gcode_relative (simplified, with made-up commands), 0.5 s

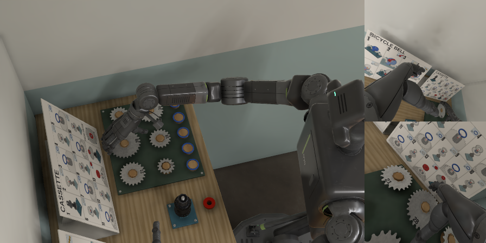R 626 -274 34, -1 -1 -100, 85 53 -1, 96, tips 15 -30 112, 21 123 112, 4 124 113, -13 125 110, -29 120 89. L 553 217 415, 34 -88 -34, -80 -46 39, 96, tips 15 12 123, 21 -106 124, 4 -106 125, -13 -107 122, -28 -104 102. Base. Camera 468 662 1703, -2 -52 -85, -100 2 1

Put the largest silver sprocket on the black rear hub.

T1 G91 G1 X-0.3 Y-0.2 Z-12.0 A-0.4 B0.0 C-0.1 S96.0
T1 M100 (thumb) 0.0 0.3 -0.5
T1 M100 (index) 0.0 1.0 -0.5
T1 M100 (middle) 0.0 -1.0 -0.2
T1 M100 (little) 0.6 0.5 -0.1
